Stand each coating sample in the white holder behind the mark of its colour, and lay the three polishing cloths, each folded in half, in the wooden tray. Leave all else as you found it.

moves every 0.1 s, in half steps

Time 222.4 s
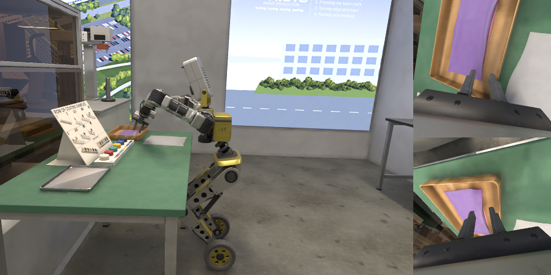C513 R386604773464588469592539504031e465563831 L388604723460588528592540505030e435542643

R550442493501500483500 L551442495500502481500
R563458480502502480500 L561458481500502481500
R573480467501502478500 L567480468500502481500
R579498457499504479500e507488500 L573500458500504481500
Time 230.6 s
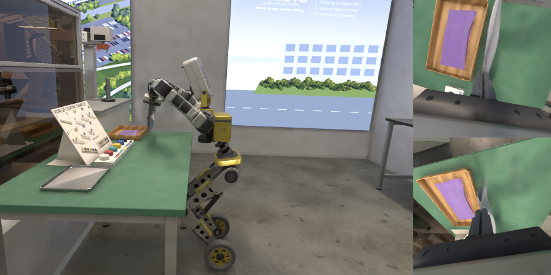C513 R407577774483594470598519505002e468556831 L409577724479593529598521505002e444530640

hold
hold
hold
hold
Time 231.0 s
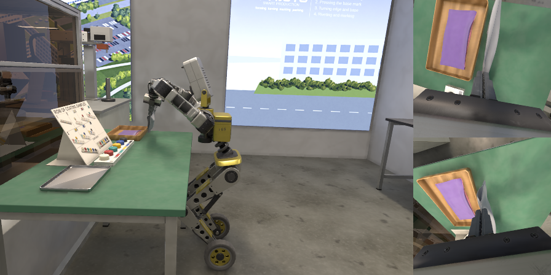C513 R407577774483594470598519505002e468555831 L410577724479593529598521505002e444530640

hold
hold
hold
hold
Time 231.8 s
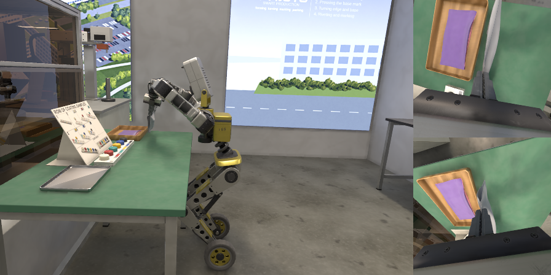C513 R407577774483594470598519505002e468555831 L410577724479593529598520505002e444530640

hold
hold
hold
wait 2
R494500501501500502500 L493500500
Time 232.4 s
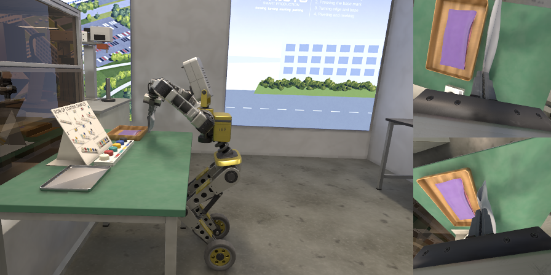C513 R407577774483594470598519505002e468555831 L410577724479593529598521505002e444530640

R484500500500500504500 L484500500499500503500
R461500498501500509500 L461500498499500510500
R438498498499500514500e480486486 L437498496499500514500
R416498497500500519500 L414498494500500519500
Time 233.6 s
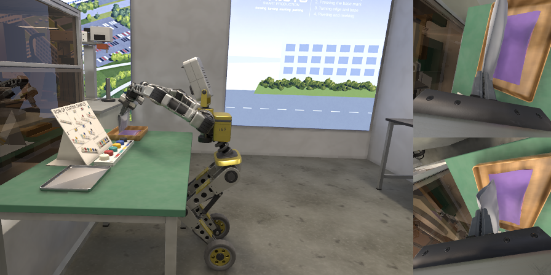C513 R358580772452582469586551504002e449553817 L361580722449582528586552504002e435541652

R446542500 L447540497
R465546500 L466544498
R488546500500502500500 L487544498500498500500
R518544503501502497500 L516542500501498497500
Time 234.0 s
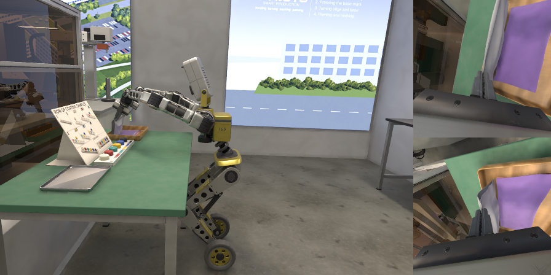C513 R351588772452582469586552504002e444557814 L353588722449581527585552504002e431548655

R540542504500500496500 L538544500500500496500
R551542504500500496500 L550544502500500496500e506490471
R556544503500500496500 L555544502501500495500e508486474
R556544503500500496500 L557544501500500493500
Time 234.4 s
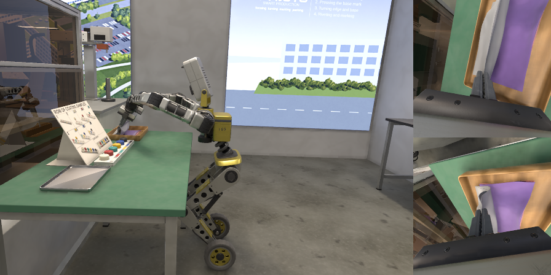C513 R361599772455583469587549504002e450560821 L363599722451583528587550504002e432547649

R556544503501500495500 L557544501
R556544503500500493500e532510525 L555544502500500496500
R556542503e533510524 L555542502499500494500
R550538502500500496500 L548538501499500494500
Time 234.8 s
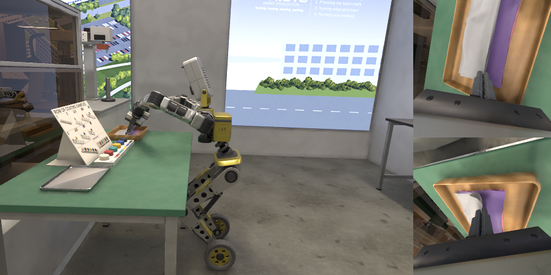C513 R372607773458585469589546504002e458563827 L374607723454584528588547504002e433545645

R542532503501500495500 L540532501500500496500
R526520500 L526522500
R513510502 L513510499
L504504500
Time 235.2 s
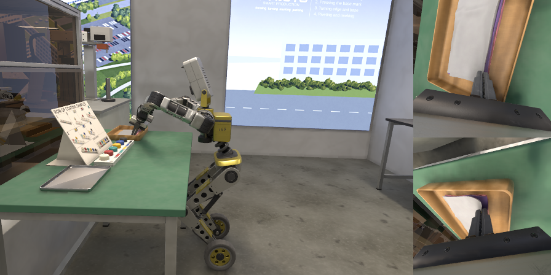C513 R379613773459586469590544504002e462565830 L381613723456585528589545504002e433545644

R501502502500500500520 L500500500499500498520
R503500501 L502500499
hold
hold
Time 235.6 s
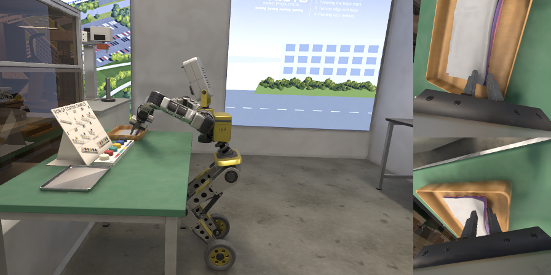C513 R380614773459586469590544504022e462565830 L382613723457586527590544504022e433545644

L501500502
hold
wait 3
R502498499 L500498500
R503496498 L503494501
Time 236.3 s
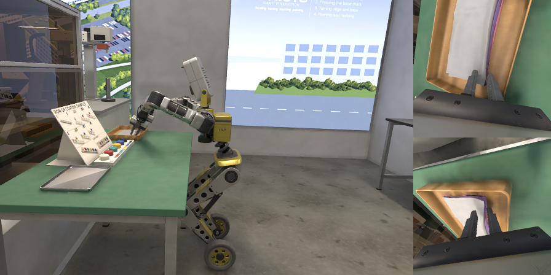C513 R380613773460586469590544504022e462565830 L382613723457586527590544504022e433545645

R507486500 L507486500
R513476499499500498503 L514478501502500499503
R522464498500500496500 L524464502500500496500e512478493
R531452500501500490510 L533452501499500491510e516472492
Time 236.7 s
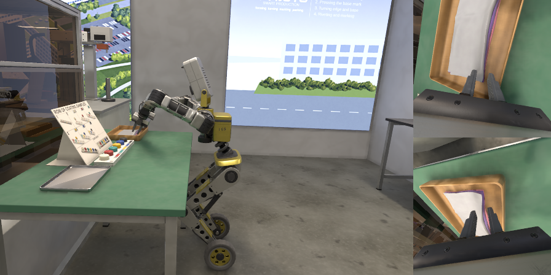C513 R384607773462587469591542504035e464564831 L386607723459587528591542504035e435542643

R542440503501500486500 L543440502502500487500e518472487
R552434501501500483523 L552436501501500483523e518474487
R561436500501500483500 L560438503500500481500e519474489
R567444502500500484528 L568444503500500484528e520474490
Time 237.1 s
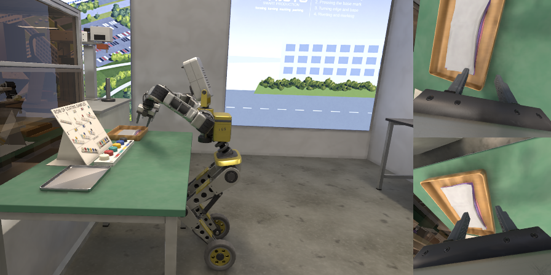C513 R396593773472591470595530504072e467561831 L398593724469591528595531505073e439536641

R572448503501500486500 L574448502501500486500e522472489
R575452504501500486520 L575452504502500487520e522474489
R568460501500500488500 L566460504501500490500e519478493
R555470502501500490504 L553470503499500491503e516482495
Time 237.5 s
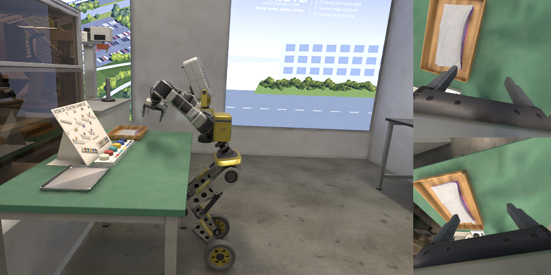C513 R411583774480593470597522504110e472560833 L413583724477593529597523505110e444530639

R533480501 L533480501
R516490500 L516490500
hold
hold
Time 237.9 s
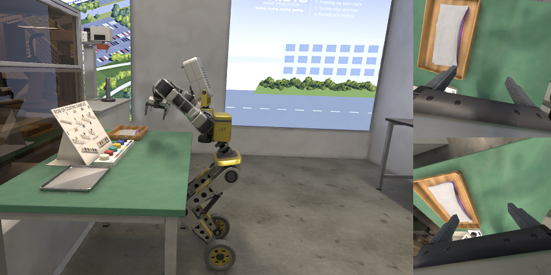C513 R414581774482594470598520504110e474559834 L417581724478593529598521505110e445529638

R500500500
hold
hold
hold
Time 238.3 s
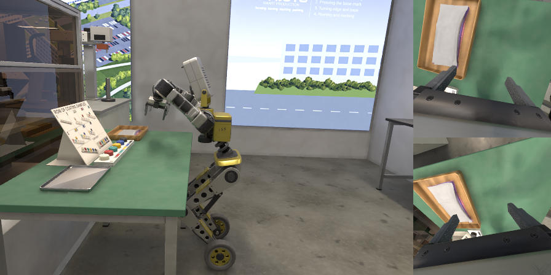C513 R414581774482594470598520504110e474559834 L417581724478593529598521505110e445529638

hold
hold
hold
hold
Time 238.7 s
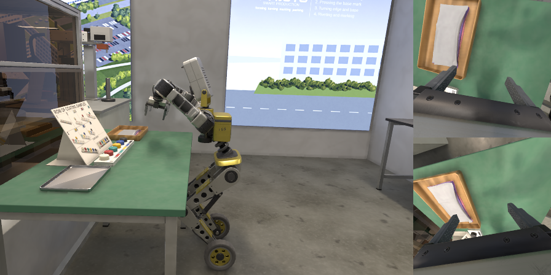C513 R414581774482594470598520504110e474559834 L417581724478593529598521505110e445529638

done
